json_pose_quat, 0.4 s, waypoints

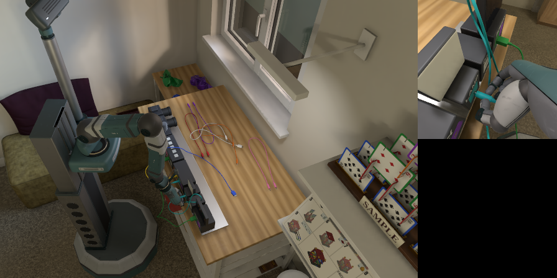R 469 -88 824, 34 47 -81, 33 -87 -37, 1, tips 18 35 106, 19 59 108, 6 43 74. Base. Camera 548 -1015 2351, 3 66 -75, 100 -1 4
{"arm": {"position": [0.469, -0.088, 0.824], "rotation": [0.223, -0.944, -0.125, -0.209], "gripper": 0.001, "thumb": [0.018, 0.035, 0.106], "index": [0.019, 0.059, 0.108], "middle": [0.006, 0.043, 0.074]}, "base": [0.000, 0.000, 0.000]}

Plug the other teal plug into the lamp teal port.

{"arm": {"position": [0.469, -0.088, 0.825], "rotation": [0.221, -0.945, -0.124, -0.209], "gripper": 0.000, "thumb": [0.020, 0.056, 0.093], "index": [0.023, 0.038, 0.094], "middle": [0.006, 0.043, 0.071]}}
